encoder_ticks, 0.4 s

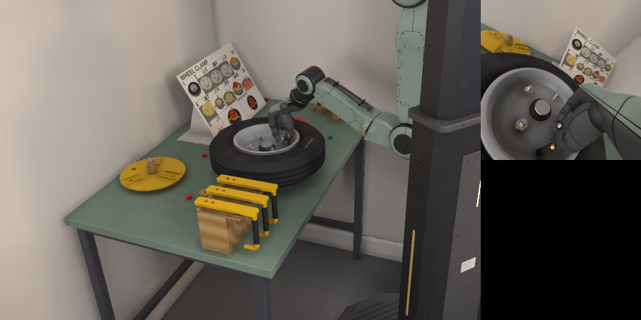R joints -24 -8 122 -9 -77 13, 479 166 848, 0 0 -100, 98 17 0, 10, tips 19 37 148, 22 78 150, 8 53 85, -14 49 75. Torso joints 669. Base. Camera -956 907 1647, 82 -33 -47, -42 -91 -8
1776,1956,3433,1951,1166,2197,10,19,37,148,22,78,150,8,53,85,-14,49,75,669,0,0,2048

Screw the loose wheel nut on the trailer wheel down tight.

1775,1956,3433,1951,1166,2197,0,6,48,148,35,68,149,8,53,85,-14,49,76,669,0,0,2048
